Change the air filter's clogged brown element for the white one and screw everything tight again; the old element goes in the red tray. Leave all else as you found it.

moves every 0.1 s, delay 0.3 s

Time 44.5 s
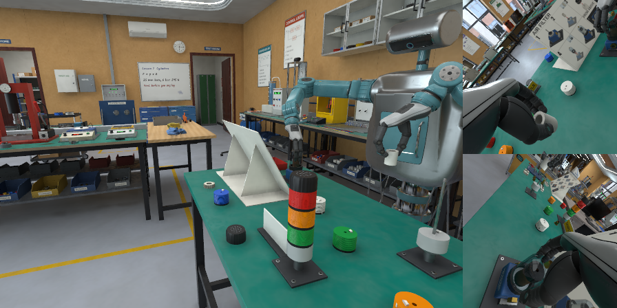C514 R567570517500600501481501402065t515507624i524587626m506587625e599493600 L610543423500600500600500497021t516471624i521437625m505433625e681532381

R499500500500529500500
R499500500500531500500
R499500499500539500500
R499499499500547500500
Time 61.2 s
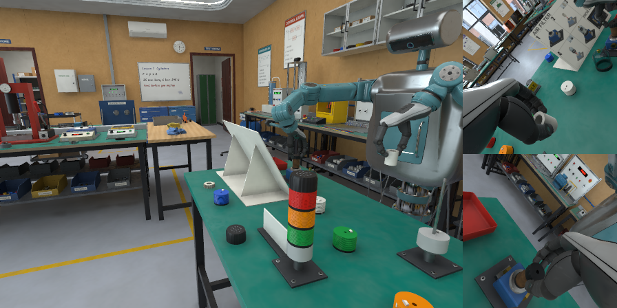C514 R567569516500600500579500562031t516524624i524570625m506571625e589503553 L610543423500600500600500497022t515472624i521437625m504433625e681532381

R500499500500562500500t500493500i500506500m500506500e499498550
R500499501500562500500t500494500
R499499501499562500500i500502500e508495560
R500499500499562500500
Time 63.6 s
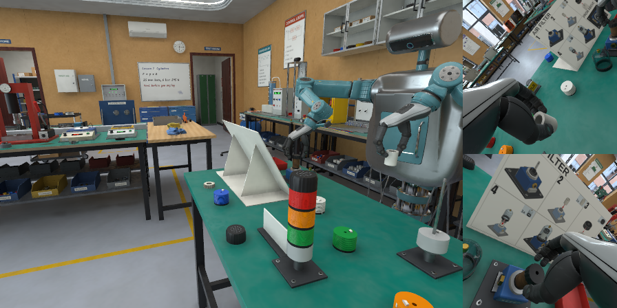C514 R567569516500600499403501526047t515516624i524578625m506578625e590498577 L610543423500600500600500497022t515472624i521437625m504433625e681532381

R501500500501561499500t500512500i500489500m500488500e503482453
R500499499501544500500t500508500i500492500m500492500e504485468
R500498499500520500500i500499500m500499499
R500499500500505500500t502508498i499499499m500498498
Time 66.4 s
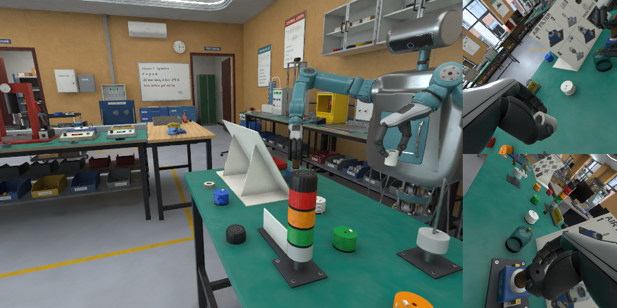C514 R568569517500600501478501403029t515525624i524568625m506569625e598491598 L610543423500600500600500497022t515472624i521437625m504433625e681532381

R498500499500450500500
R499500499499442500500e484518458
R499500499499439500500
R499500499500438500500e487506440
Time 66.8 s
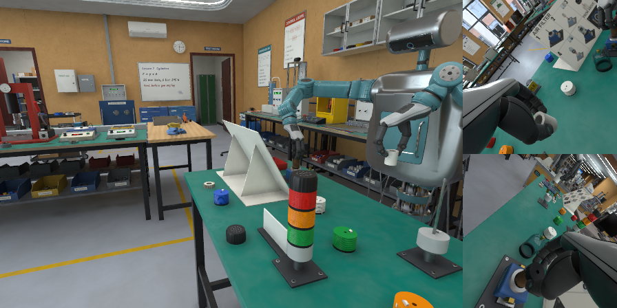C514 R567569517500600501527501404028t515525624i524569625m506569625e595501593 L610543423500600500600500497022t515471624i521437625m504433625e681532381

R499500499500437500500
R500500498501437500500
R500500498501438500500t499513497e502498448
R500500499501438501500t499506498i500497499m500497499
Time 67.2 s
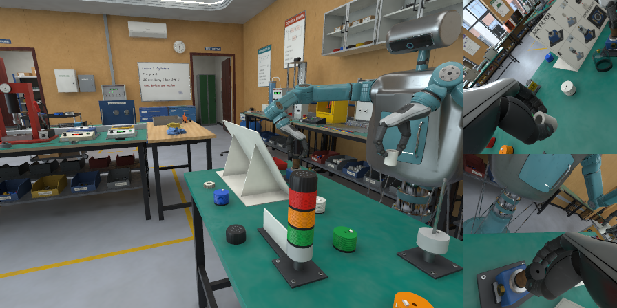C514 R567569517500600500591500459028t514526624i524569625m506570625e588505571 L610543423500600499600500497022t515472624i521437625m504433625e681533381

R500499499500438501500t501500500i500501500m500501500
R500499499501468500500t500499500e502496485
R500500500501516500500t500499500i500502500m500502500
R500500500500549500500t499498500i500502500m500502500e498503521
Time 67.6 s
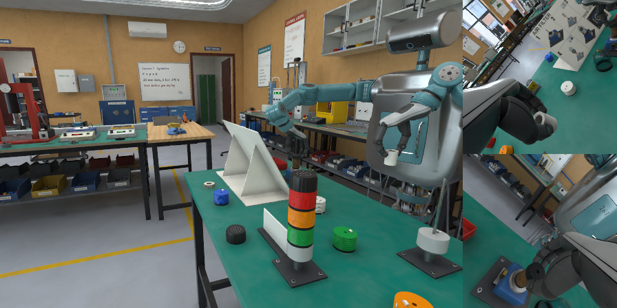C514 R567569516500600499589500545029t514525624i524569625m506570625e588504554 L610543423500600500600500497022t515472624i521437625m504433625e681532381

R500501501500560500500t500497500i500503500m500503500
R500500500500562500500t500491500i500507500m500507500
R500500500500562500500t501492500m500505500e502498555
R500499501499562500500
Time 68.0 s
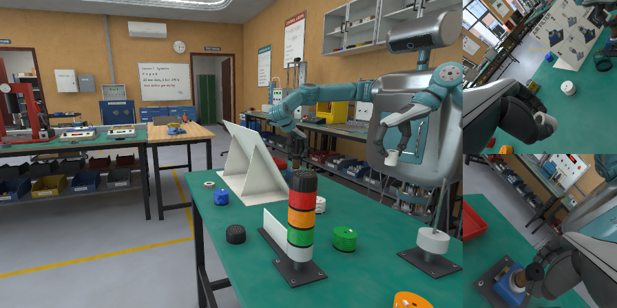C514 R567569516500600500598500520034t514523624i524572625m506573625e588504560 L610543423500600500600500497022t515471624i521437625m504433625e681532381

R500500501499562500500t501498500m500501500e511492561
R500499500499562500500
R500499500499560500500e517486549
R501499500498553500500
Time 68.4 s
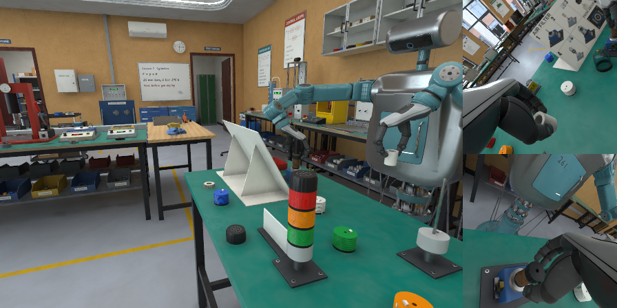C514 R567569516499600501577501436048t515515624i524578625m506578625e591503583 L610543423500600500600500497022t515471624i521437625m504433625e681532381

R501500500498541500500
R501500499499533500500e507478510
R501500499500530500500
R501499500500528500500
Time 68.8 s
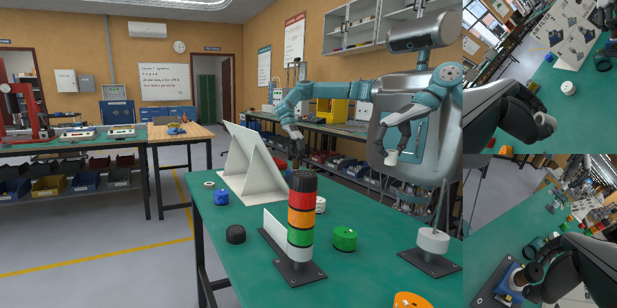C514 R567569517500600501507501400048t515515624i524579625m506578625e598497598 L610543423500600500600500497022t515472624i521437625m504433625e681532381

R501499500499527500500e502488502
R501500500499526500500e502505506 Le498501501
R500501500500527500500e501518508
R499499500500527500500e500523506
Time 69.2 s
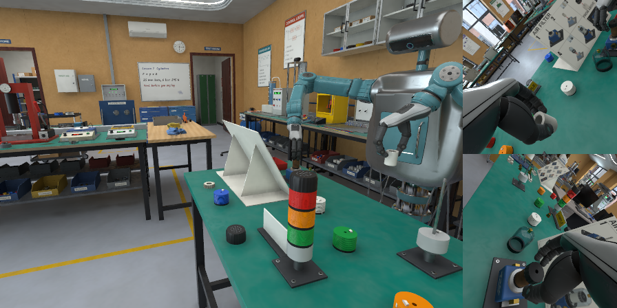C514 R567569517500600501466501406048t515515624i524579625m506578625e599488598 L610543423500600500600500497022t515472624i521437625m504433625e680533381

R500500499500536500500e497532501
R499500500500549500500
R499500500500559501500
R499499499500562501500
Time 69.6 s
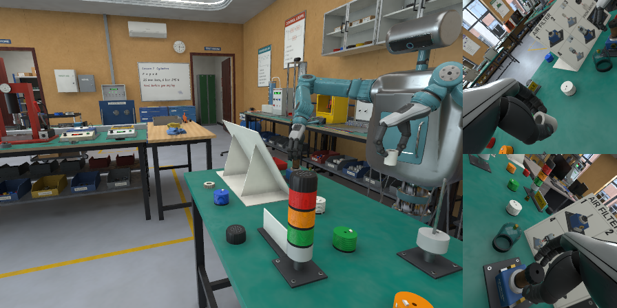C514 R567569516501600501432501427048t515515624i524579625m506578625e599497601 L610543423500600500600500497022t515472624i521437625m504433625e681533381

R500500499500562501500e482508446
R500500500501562500500e485505443
R501500500501562500500e490500443
R501501499502562500500t500501500e495486443
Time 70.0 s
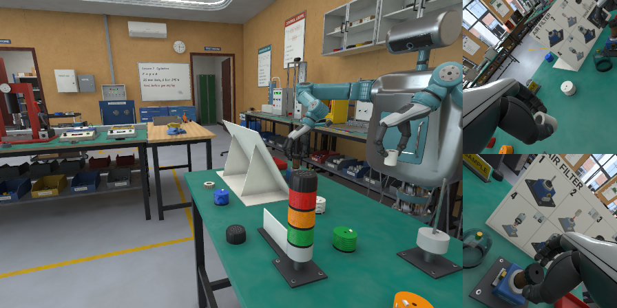C514 R567569516501600499400501501048t515515624i524579625m506578625e592503585 L610543423500600500600500497022t515471624i521437625m504433625e681533381

R501500500502562499500t500506500i499494500m500494500e499474445
R501499500501562500500t500512500i499488500m500488500e503473451
R500499500501547500500t500512500i500488500m500488500e504483466
R499498499500522500500t500502500i500499500m500499500
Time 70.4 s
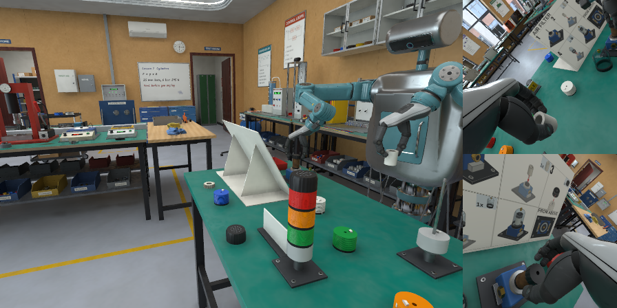C514 R567569516500600499438501579048t515516624i524579625m506578625e588499563 L610543423500600499600500497022t515472624i521437625m504433625e681533381

R500499500500506500500t501506498i500500499m500499498
Rt502513497i499497499m500495498
Rt502516496i499494499m500493498 Lt500492498i501505498m500507497
R500500500500494500500t502516496i499493499m500492498
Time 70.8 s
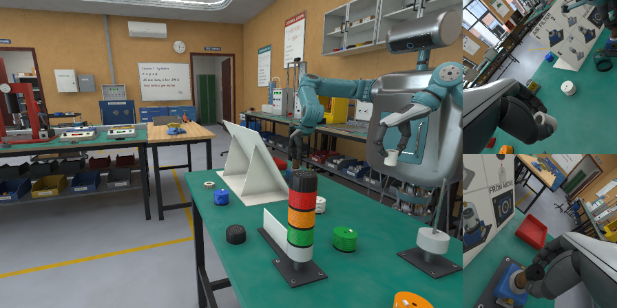C514 R567569516500600500487500599032t514523625i524570625m506570626e589494554 L610543423500600500600500497022t515471624i521437625m504433625e681533381

R499500501500472500500t502516496i499493498
R499500501500451500500m499492497e500483522 Lt500491498i499503499m500506498
R499500501500440500500
R499499501500438500500i500494499m500493498e503480537
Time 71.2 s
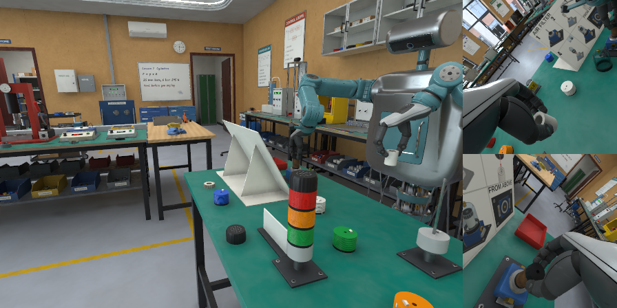C514 R567569516500600500480500598029t515525624i523569625m507569625e589493556 L610543423500600500600500497021t515472624i522438624m504434625e681533381

R499499501500438500500
R499500500500438500500e506498555
R499500500500437500500e509511564
R499500500499438500500t499517496
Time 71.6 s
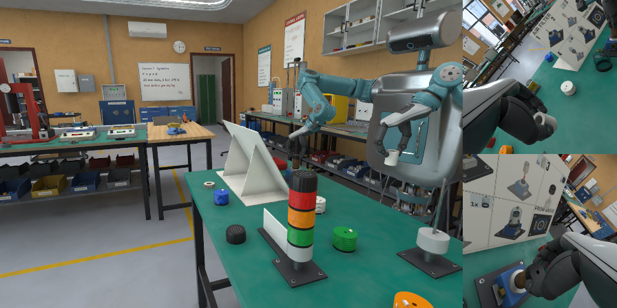C514 R567569516500600500413500550029t516524624i524568625m506568625e590486570 L610543423500600500600500497021t515472624i521438624m503434625e681532381

R499500500499441500500
R499500500500445500500
R499500500500456500500
R499500500499469500500
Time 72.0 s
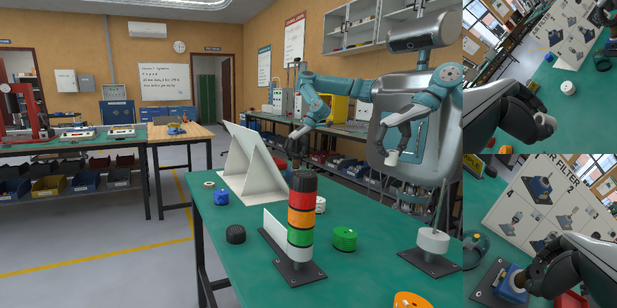C514 R568569516500600500406501465029t516524624i524568625m506568625e596489593 L610543423500600500600500497021t515472624i521438624m503434625e680533381

R499500500499476500500
R499500500499478500500e501481491
R498500500500479500500e499487489
R498500500500480500500e499505501
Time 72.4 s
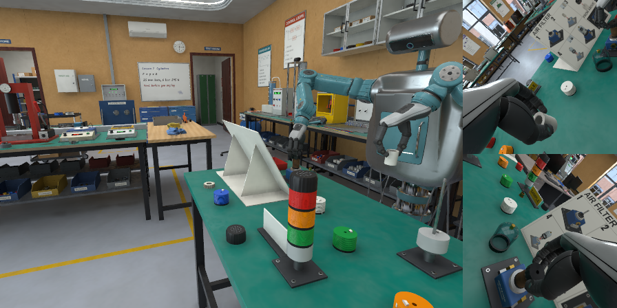C514 R568569516500600500441500420028t516525624i524568625m506568625e599485597 L610543423500600500600500497021t515472624i521438624m503434625e680533381

R498500499500477500500e498529512 Le500500500
R498500499500473500500
R498500500500470500500
R499500500499469500500
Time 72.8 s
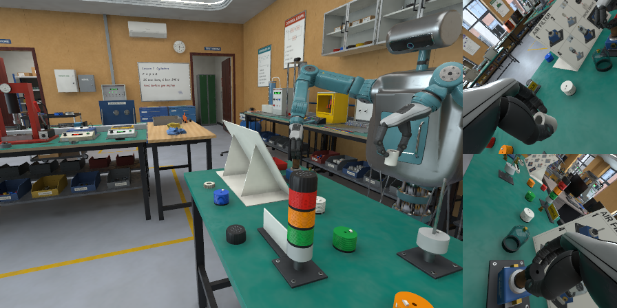C514 R568569516500600501468500405029t516525624i524568625m506568625e599486597 L610543423500600500600500497021t515472624i521438624m503434625e681533381

R499500500499462499500
R498500500500451500500t498516496
R499500499500442500500e484516457
R499500499500439500500
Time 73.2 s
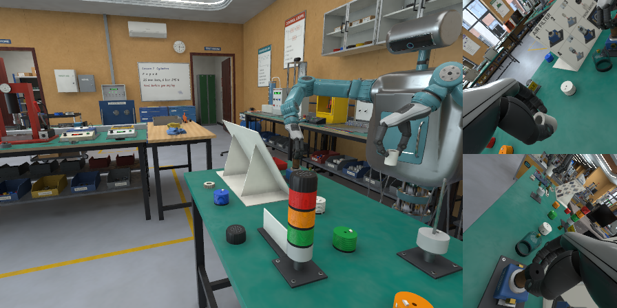C514 R568569517500600500511500401028t516525624i524568625m507569625e596498596 L610543423500600500600500497021t515472624i521438624m503434625e681533381

R499500499500438500500e487507440
R499500499501438500500
R500500499501438500500
R500500499501438500500t497514496e501499448
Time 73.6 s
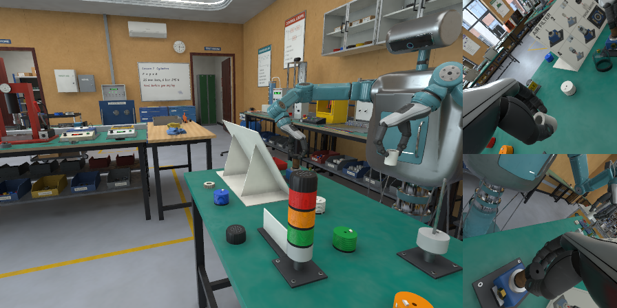C514 R567569517500600499580500440028t516525624i524569625m507569625e589504577 L610543423500600499600500497021t515472624i521438624m503434625e681533381

R500500499501437500500t499507498i499497499m500496499
R500499499501438501500t501500500i500501500m500500501e503491469
R500499499501469501500t501499500m500501500
R500500500501516500500t500498500i500501500m500502500
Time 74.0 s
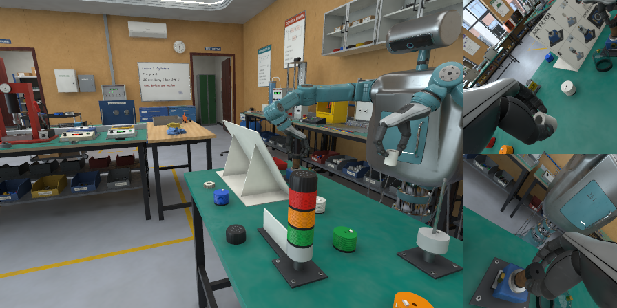C514 R567569516500600499597500525029t515526624i524569625m507570625e588504556 L610543423500600499600500497021t515472624i521438624m503434625e681533381

R500501501501550500500t499498500i500502500m500502499
R500501501501561500500t500497500i500503500m500503500e497504534
R500500501500562500500t500492500i500508500m500507500
R500499500500562500500i500506500m500506500e501497553
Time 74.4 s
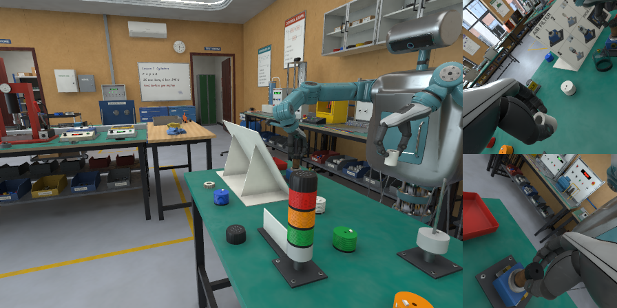C514 R567569516500600499591500542033t516523624i525571625m507572626e588505556 L610543423500600500600500497021t515472624i521438624m503434625e681533381

R500499501499562500500t499495500
R500499501499562500500t499498500e511494561
R500500501499561500500i499500500
R500500500499560500500e517484548
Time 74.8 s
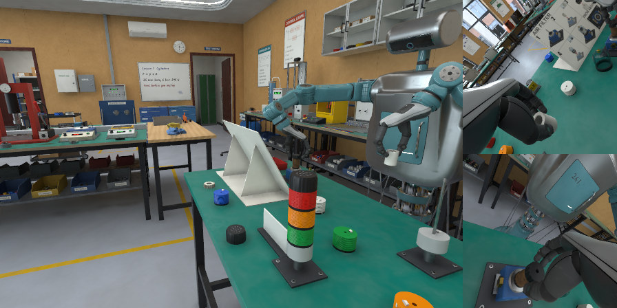C514 R567569516499600501589501455046t516517624i524578625m507578625e590504577 L610543423500600500600500497021t515472624i521438624m503434625e681533381

R501500500499553500500
R501499500499541500500
R501500500499532500500
R500500500499529500500e505477504
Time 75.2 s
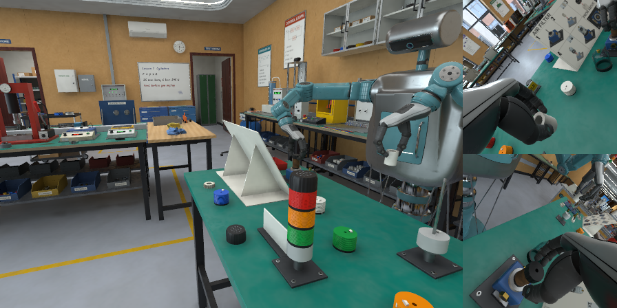C514 R567569516500600501523501403048t515515624i524578625m507578625e596498596 L610543423500600500600500497021t515472624i521438624m503434625e681533381

R501500500499529500500
R502499500500528500500e502485500
R502500500500526499500e502504505 Le501498499
R500500500500526500500e501518508
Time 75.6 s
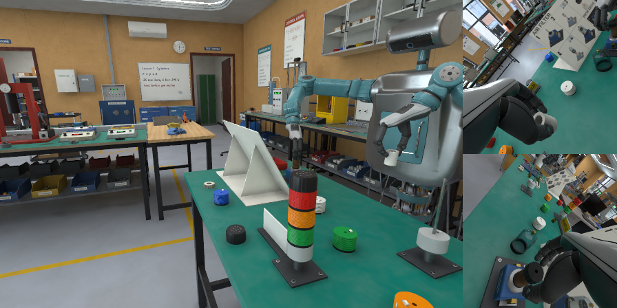C514 R567569517500600500475500403048t515515624i523578625m507578625e599489599 L610543423500600500600500497021t515472624i521438624m503434625e681533381

R499499500500527500500e500523507
R499501500500536500500e497532501
R498500500500549501500
R499500500500559501500
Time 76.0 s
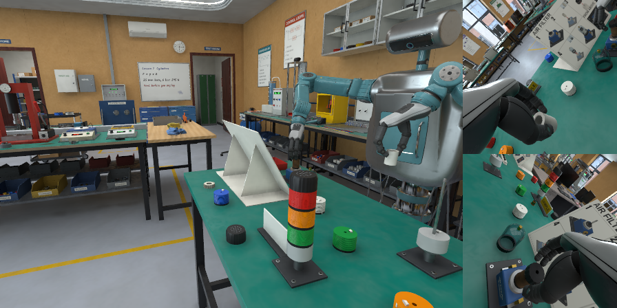C514 R568569516500600501441501419048t515515624i523578625m507578625e599494601 L610543423500600500600500497021t515472624i521438624m503434625e681532381

R500499499500562501500
R500500499500562501500e482508446
R500500499501562501500e485505443
R500500499501562500500e490500443
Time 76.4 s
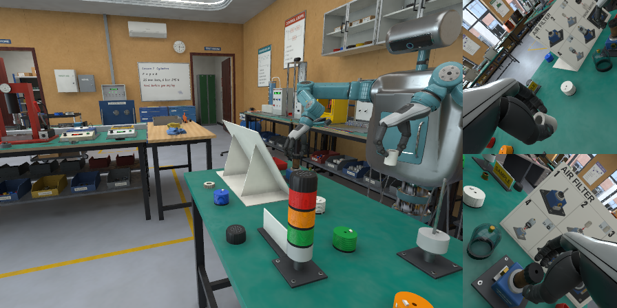C514 R567569517501600500402501479048t515515624i523578625m507578625e594502591 L610543423500600500600500497021t515472624i521438624m503434625e681532381

R501501499501562499500e494486443
R501500500501562499500t500506500i500494500m500494500e499473445
R501499500501562500500t500512500i500489500m500488500e503474451
R500498500501547500500t500512500i500488500m500488500e505481466
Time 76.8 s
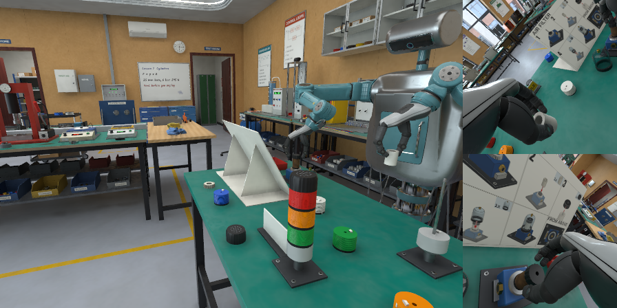C514 R567569516500600499422501563048t515515624i523578625m507578625e588501568 L610543423500600500600500497021t515472624i521438624m503434625e681532381

R500499500501523500500t500503500i500499500m500499500
Rt501507498i500499499m500498498
Rt502514496i499497498m499495497
Rt502516496i499494499m499494498 Lt499490497m501505498
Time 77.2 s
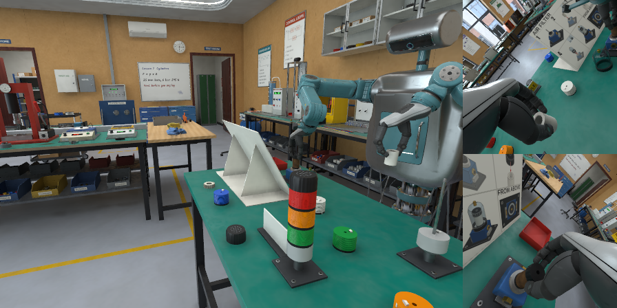C514 R567569516500600500485500599031t514523625i524569626m507569626e589494554 L610543423500600500600500497021t515472624i521438624m503434625e681532381

R500499500500494500500t502516496i499493499m500493498
R499499501500473500500
R499499501500451500500i500492498m500492498e500483522
R499499501500440500500t501516496m500493498
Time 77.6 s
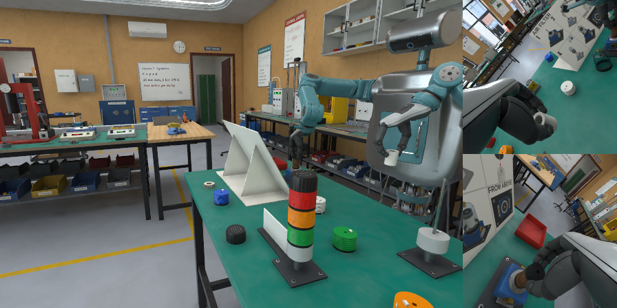C514 R567569516500600500486500599029t514525624i523569625m506570625e589494554 L610543423500600500600500497021t515472624i521438624m503434625e681532381

R499499501500438500500e502483539
R499499500500438500500
R499499500500438500500i499495499e506499557
R499499500499438499500e510509563 Lt501490498
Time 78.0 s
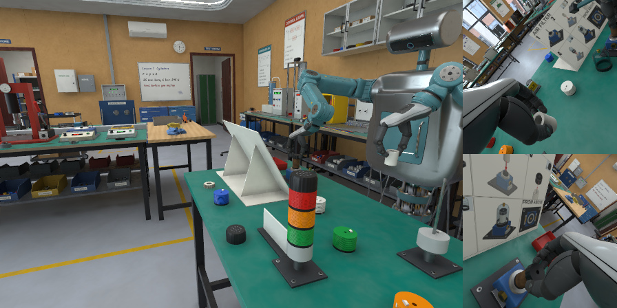C514 R567569516500600500426500568029t515524624i524568625m506568625e590487566 L610543423500600500600500497021t514472624i521438624m504433625e681533381

R499499500499438500500
R499499500499442500500
R499500500500446500500
R499500500499456500500
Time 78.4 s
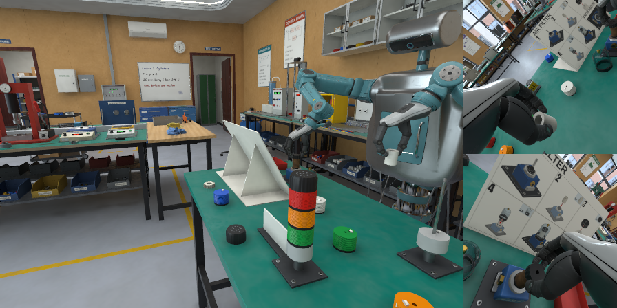C514 R568569516501600500401501486029t515524624i524568625m506568625e594489589 L610543423500600500600500497021t514472624i521438624m504433625e681532381

R499499500499468500500
R499499500499476500500e502485495
R499500500500478500500t499516496i499494499
R499500500500479500500e500488493
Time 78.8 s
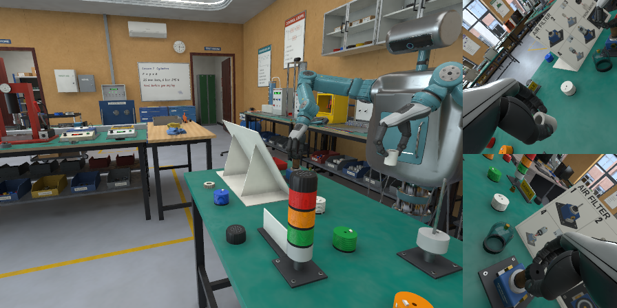C514 R568569516500600501434501425029t516525624i524568625m506568625e599486598 L610543423500600500600500497021t515472624i521437624m504433625e681532381

R498500499500479500500e499508503
R498500499500476500500e498529512 Le499500500
R498499500499472500500
R499499500499470500500
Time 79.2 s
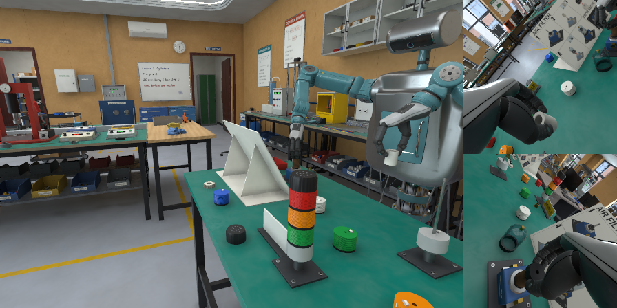C514 R568569516500600501460501408029t516525624i524568625m506568625e599483596 L610543423500600500600500497021t515472624i521437624m504433625e681532381

R499499500500469500500
R499500500500460500500t498516495i499493498
R498500500500449500500
R499499499500442500500e483516455
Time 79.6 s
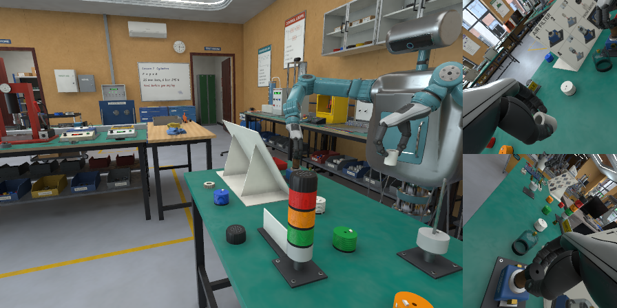C514 R568569517500600500499500400029t516525624i524568625m506568625e597496598 L610543423500600500600500497021t515472624i521437624m504433625e681532381

R499499499500439500500t497515496
R499499499500438500500e487506439
R499499499501437500500
R500499499501437500500
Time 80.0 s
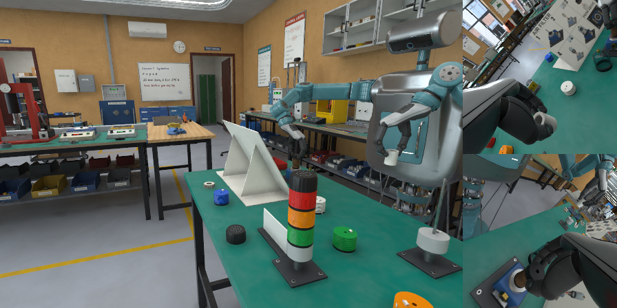C514 R567569517500600500566500425029t516525624i524569625m507569625e591503582 L610543423500600499600500497021t515472624i521437624m504433625e681532381

R500499499501438500500t498513497i499493498m500493498e501498449
R500499499501438501500t499506499i500497499m500497499
R500499499501439501500t501500500i500501500m500501500
R500499499501473501500t501499500i500501500m500501500e501496487
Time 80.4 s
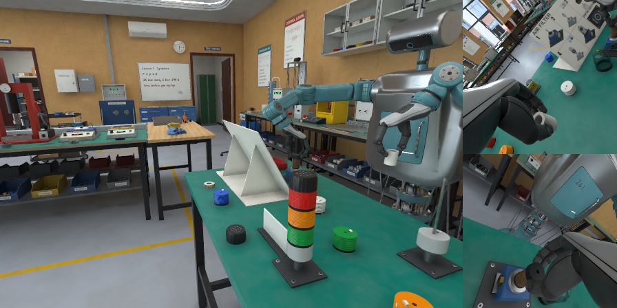C514 R567569517500600499600500505029t515525624i524569625m507569625e588505559 L610543423500600499600500497021t515472624i521437624m504433625e681532381

R500499500501521501500t500499500i500502500m500502500
R500499501501552500500t499498500i500502500m500502500e497504521
R499500501501561500500t500496500i500503500m500504500
R500500500500562500500t500492500i500507500m500506500e499500547
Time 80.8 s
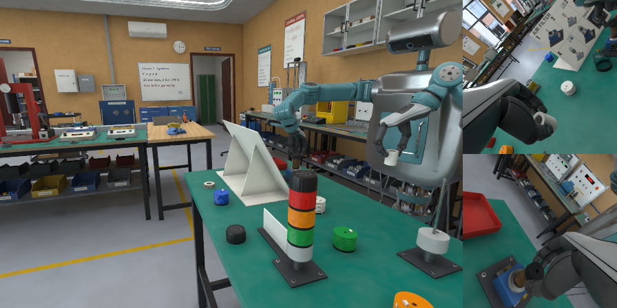C514 R567568516500600499582500557032t515524624i524571625m507571625e588503554 L610543423500600500600500497021t515472624i521437624m504433625e681532381

R500500501500562500500i500505500 Lt502490497
R500499501500562499500
R500500501499563499500i500501500e511494560
R500500501499562500500m500501500
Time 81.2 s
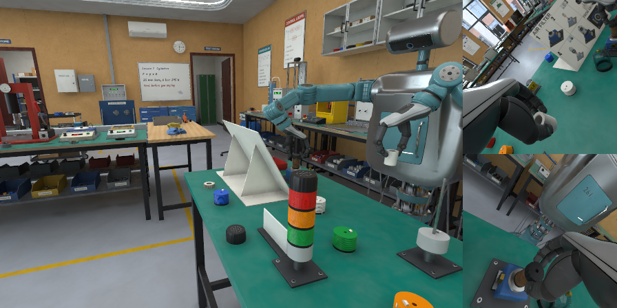C514 R567568516499600500597501474042t515519624i524576625m507576625e589504572 L610543423500600500600500497021t515472624i521437624m504433625e681532381

R501499501499560500500e518484550 Lt500491498i499503499
R502499500499552500500 Lt499494499i499501500m501504499
R501499499499541500500
R501500499499533500500
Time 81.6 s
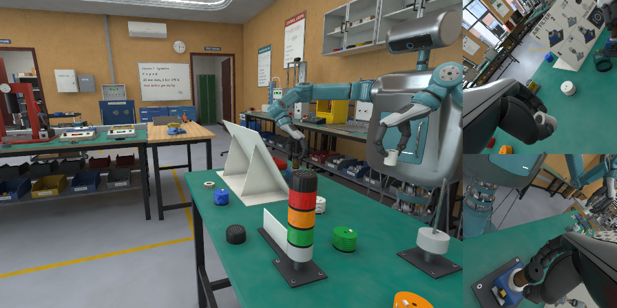C514 R567568517500600501540501409047t515515624i524578625m507578625e595500594 L610543423500600500600500497021t516471624i521437624m504433625e681532381

R500500500499530500500e505474503
R501499501500529500500e503474498
R501499500500527500500e503488501 Le500499500
R501500499500527500500e502509506 Lt500492498i500503499
